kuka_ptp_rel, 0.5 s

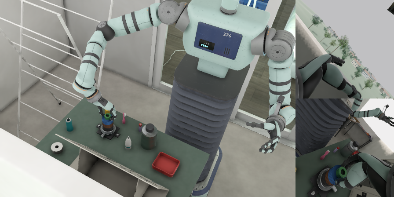R joints 35 64 -45 80 135 -86 -64, 420 -338 110, 0 -1 -100, -10 99 -1, 34, tips 12 16 104, 20 62 105, 6 63 106. L joints 5 20 11 131 45 -44 101, 475 260 406, 64 -75 14, -76 -65 -1, 81, tips 13 10 103, 18 -89 104, 3 -89 105. Torso joints 345. Base. Camera 1198 174 1188, -64 -27 -72, -44 90 6

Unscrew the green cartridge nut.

R: PTP_REL {A1 -8.71, A2 12.88, A3 -4.66, A4 24.22, A5 -48.68, A6 46.40, A7 65.68}
R: GRIP(37.4)
R: SET_thumb({thumb_x 0.9, thumb_y -0.2, thumb_z 0.0})
R: SET_index({index_x -0.4, index_y -0.9, index_z 0.0})
